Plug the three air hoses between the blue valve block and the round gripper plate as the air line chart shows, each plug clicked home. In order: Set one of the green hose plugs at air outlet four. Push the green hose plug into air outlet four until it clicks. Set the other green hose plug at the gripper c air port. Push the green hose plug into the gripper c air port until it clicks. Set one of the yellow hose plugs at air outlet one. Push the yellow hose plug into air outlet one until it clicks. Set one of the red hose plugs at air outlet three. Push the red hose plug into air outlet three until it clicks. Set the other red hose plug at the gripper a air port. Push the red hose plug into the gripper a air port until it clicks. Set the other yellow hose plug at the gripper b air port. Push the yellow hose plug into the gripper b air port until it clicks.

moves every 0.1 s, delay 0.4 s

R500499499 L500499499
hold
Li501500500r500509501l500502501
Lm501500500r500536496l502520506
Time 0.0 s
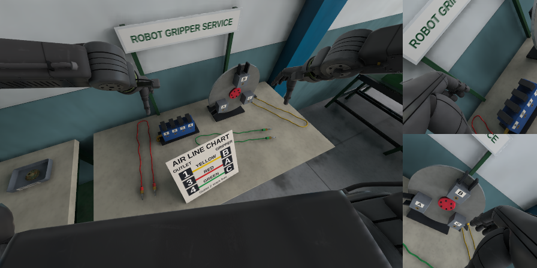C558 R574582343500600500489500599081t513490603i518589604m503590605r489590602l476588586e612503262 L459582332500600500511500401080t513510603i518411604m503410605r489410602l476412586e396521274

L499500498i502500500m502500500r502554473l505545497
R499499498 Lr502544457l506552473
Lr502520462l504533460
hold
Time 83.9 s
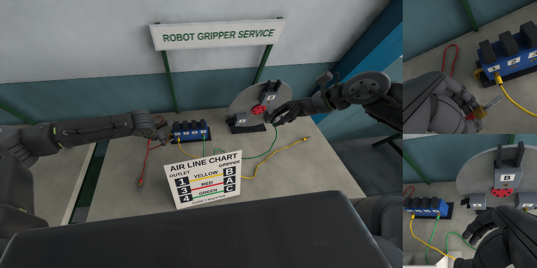C558 R565590315432565465508553584027t513519604i520559606m505559605r492534555l482533550e632550245 L463635321530591472542462418009t512473604i519451605m505450605r491464547l482465543e395567278

L538523508494466492500e535515518
L538527507495466492500e536525513
L537534506494466492500e536532508
L533539506494466493500
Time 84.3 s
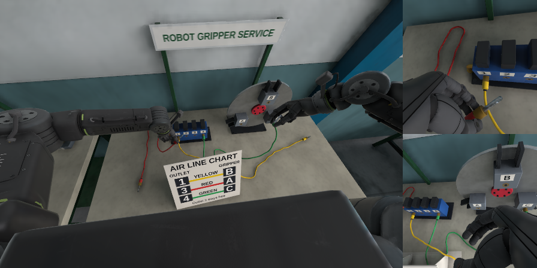C558 R565590315432565465508553584027t513519604i520559606m505559605r492534555l482533550e632550245 L475639326546586480567451444009t512473604i519452605m505450605r491464547l482465543e406565289

L523541505493471495500
L512537504493477497500
L503525502495486499500
hold
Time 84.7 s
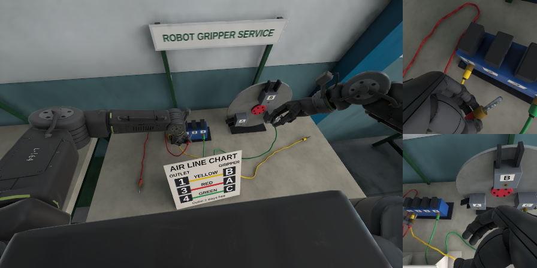C558 R565590315432565465508553584027t513519604i520559606m505559605r492534555l482533550e631550245 L489648329559581495578442476009t512473604i519452605m505450605r491464547l482465543e418572294

hold
hold
hold
hold
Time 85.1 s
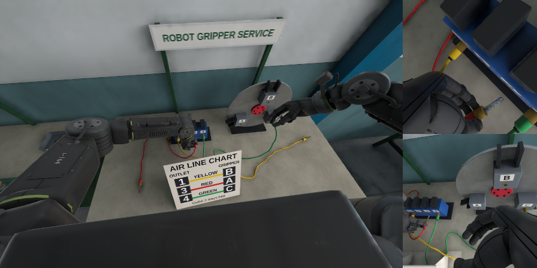C558 R564590315432565465508553584027t513519604i520559606m505559605r492534555l482533550e631550245 L495660331562578505578438503009t512473604i519452605m505450605r491464547l482465543e427582294

hold
hold
Lt504481493
hold
L499500500
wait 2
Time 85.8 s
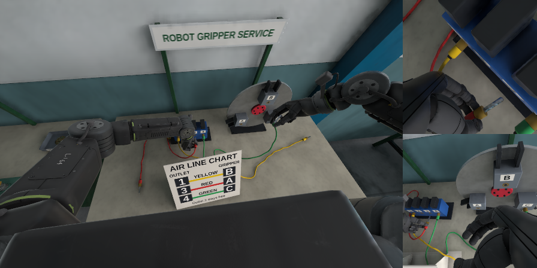C558 R565590315432565465507553584027t513519604i520559606m505559605r492534555l482533550e631550245 L495662331562578506578438506009t512473604i519451605m505450605r491464547l482465543e428582294

L499499499
hold
L497500503
L495500506
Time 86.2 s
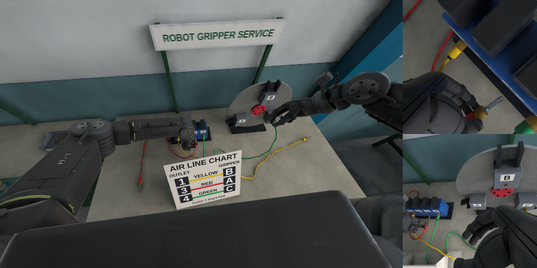C558 R565590315432565465507553584027t513519604i520559606m505559605r492534555l482533550e631550245 L495662332562578506578438506009t512473604i519451605m505450605r491464547l482465543e428582294

L495500508
L497500507
L499500506500498500500
L500499505500496500500
L501498505499493499500
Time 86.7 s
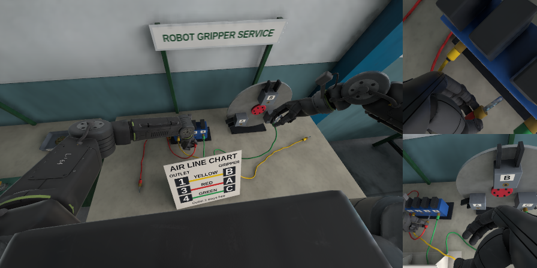C558 R565590315432565465507553584027t513519604i520559606m505559605r492534555l482533550e631550245 L494662333562578507578438506009t512473604i519451605m505450605r491464547l482465543e428582294

L502498506498491499500
L502499507498492499500
L500499507
L499499508
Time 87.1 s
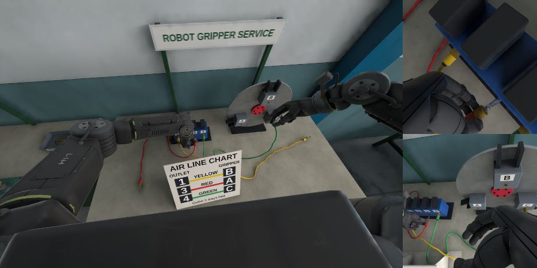C558 R565590315432565465507553584027t513519604i520559606m505559605r492534555l482533550e631550245 L494662335562578507578438507009t512473604i519451605m505450605r491464547l482465543e429583294

L498499508
L498499507
L498499506
hold
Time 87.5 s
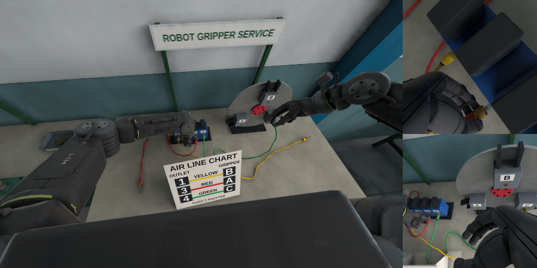C558 R565590315432565465508553584027t513519604i520559606m505559605r492534555l482533550e631550245 L494662338562578511576437515009t512473604i519451605m505450605r491464547l482465543e431583295

hold
hold
L500499500t504485495i499507498m500506498
L500499498t501495498i500502499m500502499
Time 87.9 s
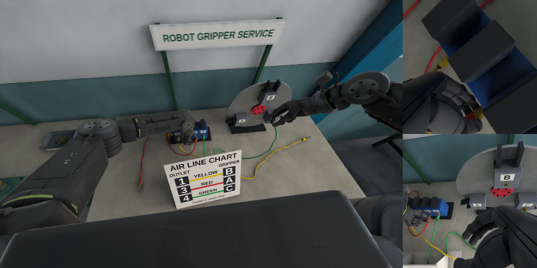C558 R565590315432565465507553584027t513519604i520559606m505559605r492534555l482533550e631550245 L494662340562578511576437516009t512473604i519451605m505450605r491464547l482465543e432583295

L501499491t500501500i500499500m500499500
L501499484501501500500t500501500
L502499478t499502500i500499500m500498500
L502499476501502500500t499502500i500498500m500498500
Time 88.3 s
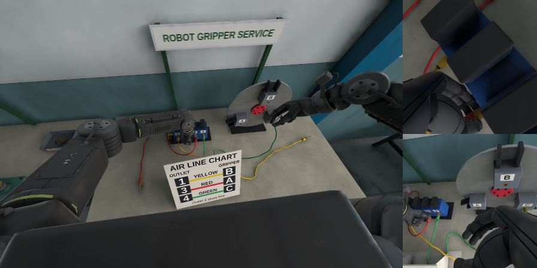C558 R564590315432565465507553584027t513519604i520559606m505559605r492534555l482533550e631550245 L494662340562578511576437516010t512473604i519451605m505450605r491464547l482465543e432583295

L501499482t499503500i500498500
Lt500501500
Li500497500m500498500r500502502l500500502
L500500499500500500500t501500500r500502505l500502504
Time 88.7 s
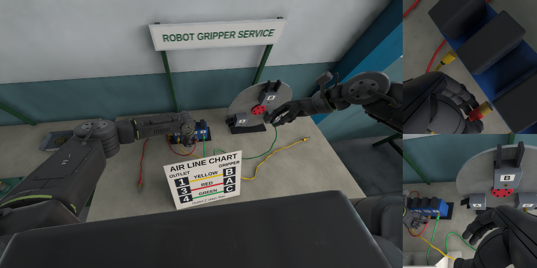C558 R565590315432565465507553584027t513519604i520559606m505559605r492534555l482533550e631550244 L495662336562578511576437515013t512475604i519449605m505449605r491464547l482465543e430583294

Lr500502505l501503504
Lr500500503l501502504
Lt501496501i500505500m500504500r500500504l501501504
hold
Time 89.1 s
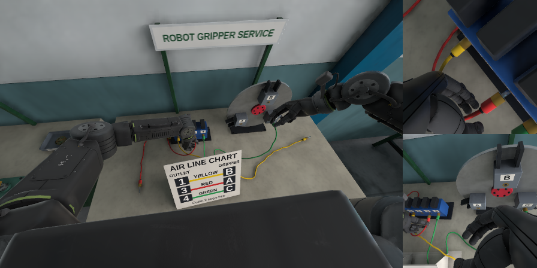C558 R565590315432565465507553584027t513519604i520559606m505559605r492534555l482533550e631550245 L495662332562578511577437514017t511477604i519447605m505446605r491465547l482465543e428584293

Lt500496500i500506500m500505500
Lt500495500i500506500m500505500
Lt500495500i500506500m500505500
Li500506500m500505500
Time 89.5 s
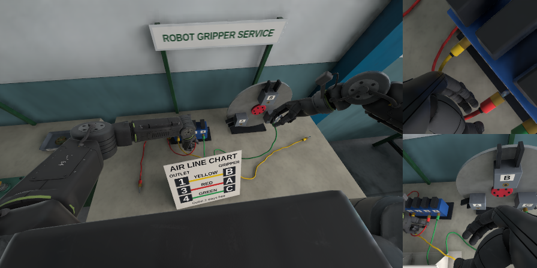C558 R565590315432565465507553584027t513519604i520559606m505559605r492534555l482533550e631550245 L495662332562578511577437514018t512476604i520446606m505446605r491466553l482467548e428584293

Lt500495500i500507499m500505500
Lt500494499i500507498m500506499
Lt500492499i500503499m500507499
L500499499t500497499m500507499
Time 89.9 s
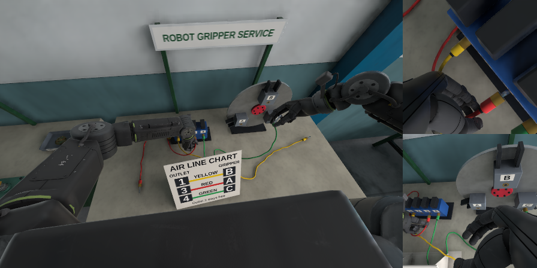C558 R565590315432565465507553584027t513519604i520559606m505559605r492534555l482533550e631550245 L495662332562578511577437514005t513470605i520453606m505452605r491467555l482468550e428584293

Lt500495499i498504499m499503499
Lt501486495i497510497m499508496r500500499l500499499
Lt502477491i496513495m498511493r500500498l500500498
Lt503469485i495517492m498515490r500500497l501500498
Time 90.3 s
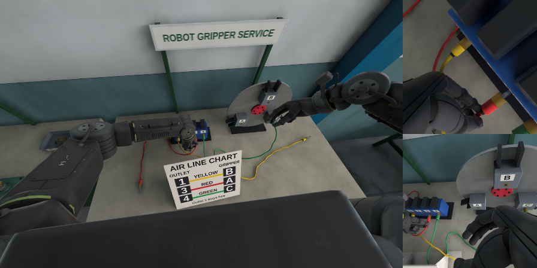C558 R565590315432565465508553584027t513519604i520559606m505559605r492534555l482533550e632550245 L495662332562578511577437514002t513470606i521455606m506454607r491467555l482468550e428584293

Lt504467483i494518492m498516490l501500498
Lr500500498l501500498
Lt503475489i496515494m499512494r500500498l500500498
Lt503473488m498513493r500500498l500500498
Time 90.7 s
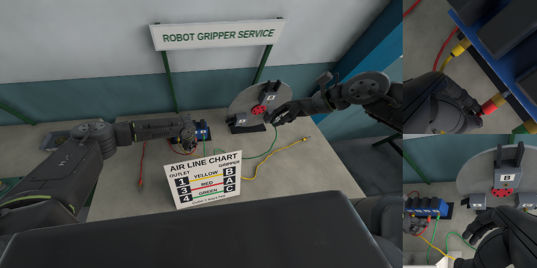C558 R565590315432565465508553584027t513519604i520559606m505559605r492534555l482533550e632550245 L495662332562578511577437514001t513470605i521456606m505456607r491466554l482467549e428584293

L500499501t503470486i495516493m498514492r500500498l500500498
L500499502t503472487i495515493m499513492r500499498
L499499505t504470485i495517492m498514491r500499498l500499498
L498499508t504467483i494518492m497515491r500499498
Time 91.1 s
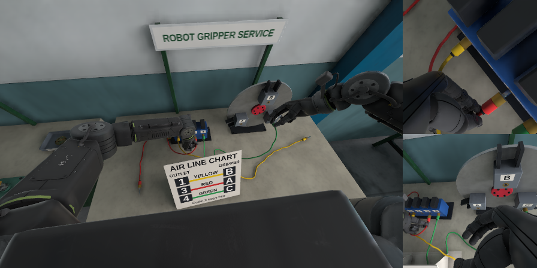C558 R565590315432565465507553584027t513519604i520559606m505559605r492534555l482533550e632550245 L495662332562578511577437514000t513469605i521456606m505456606r491467552l483467547e428584293

L498499512
L498499514r500499499l500499499
L498499516
L498499517r500499499
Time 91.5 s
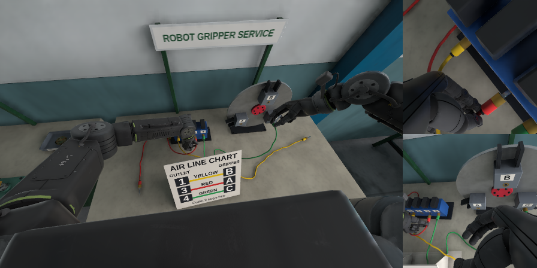C558 R565590315432565465507553584027t513519604i520559606m505559605r492534555l482533550e632550245 L495662333562578511577437514000t513468605i522456606m507456606r492466549l482467545e429584294

L498499517r500499499
Ll500499500
hold
hold
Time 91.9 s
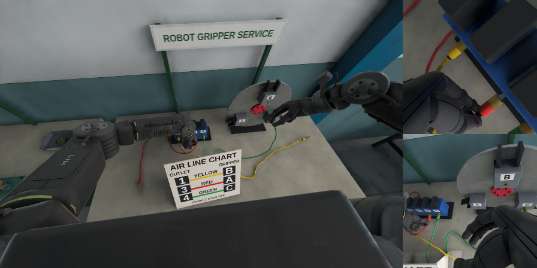C557 R565590316432565466507553585027t513519604i520559606m505559605r492534555l482533550e632551247 L495662336562578510577437514000t512468605i520456606m505457606r492465548l482466543e430584295

hold
L499499503
L500499499
L500499496
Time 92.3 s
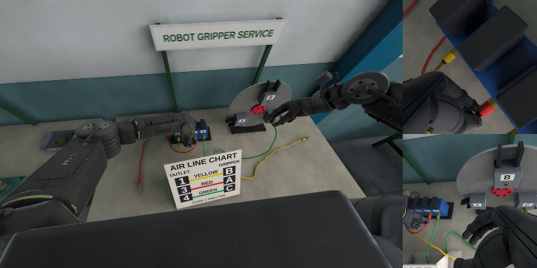C557 R565590316432565465508553585027t513519604i520559606m505559605r492534555l482533550e632550246 L495662337562578510577437514000t512468605i520456606m505457606r492464547l481465543e431584295

L500499495
hold
L500499497
L500499498
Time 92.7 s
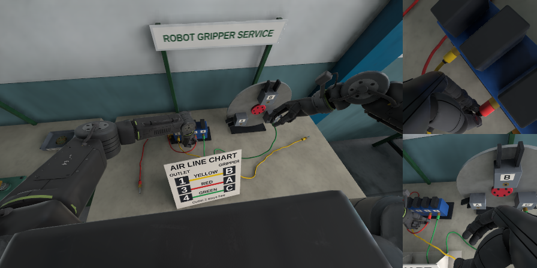C558 R565590316432565465507553584027t513519604i520559606m505559605r492534555l482533550e632550246 L495662337562578511577437514000t512468605i520456606m505457606r492464547l481465543e431584295

hold
hold
L499499499t503471486i495515493m498513492r500500501
L498498498t502486494i499502499m499502497r500500503l501502502
